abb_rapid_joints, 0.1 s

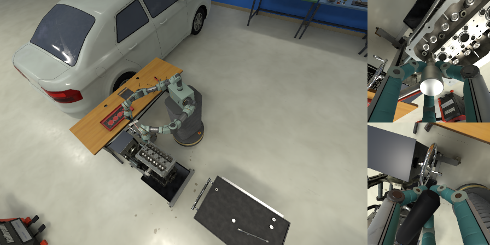R joints 83 27 -58 71 110 -130 -100, 662 -222 997, 25 0 -97, -97 -4 -25, 5, tips 0 -11 146, 9 5 147, -9 5 147. L joints 104 25 -95 68 127 -109 -12, 645 189 1019, 17 5 -98, -1 100 5, 15, tips 0 21 146, 12 -5 145, -11 -6 145. Torso joints 322. Base. Camera 638 1010 2515, -25 -43 -87, -78 62 -9
T_ROB_R: MoveAbsJ [82.9,26.9,-57.8,71.4,110.3,-129.5,-99.5], vmax, fine, tool0;
T_ROB_R: g_MoveTo 4.7;
T_ROB_R: Set_thumb [0.0,-10.5,146.0];
T_ROB_R: Set_index [9.0,5.4,146.8];
T_ROB_R: Set_middle [-8.9,4.6,146.9];
T_ROB_L: MoveAbsJ [103.6,25.1,-95.0,68.2,127.3,-109.2,-12.0], vmax, fine, tool0;
T_ROB_L: g_MoveTo 15.1;
T_ROB_L: Set_thumb [0.0,20.8,145.6];
T_ROB_L: Set_index [12.2,-4.8,145.5];
T_ROB_L: Set_middle [-11.5,-5.7,144.8];
Set_torso [322.5];
Set_base [0.0,0.0,0.0];

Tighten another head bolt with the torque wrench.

T_ROB_R: MoveAbsJ [83.0,27.0,-57.8,71.6,110.6,-129.6,-99.3], vmax, fine, tool0;
T_ROB_R: g_MoveTo 1.0;
T_ROB_R: Set_thumb [0.0,-8.3,144.8];
T_ROB_R: Set_index [9.0,5.3,146.2];
T_ROB_R: Set_middle [-7.0,0.5,145.6];
T_ROB_L: MoveAbsJ [103.7,25.2,-95.0,68.3,127.5,-109.4,-12.0], vmax, fine, tool0;
T_ROB_L: g_MoveTo 26.6;
T_ROB_L: Set_thumb [0.0,-14.2,122.6];
T_ROB_L: Set_index [-17.6,22.3,113.5];
T_ROB_L: Set_middle [15.7,14.1,120.8];
Set_base [0.8,-4.1,0.0];
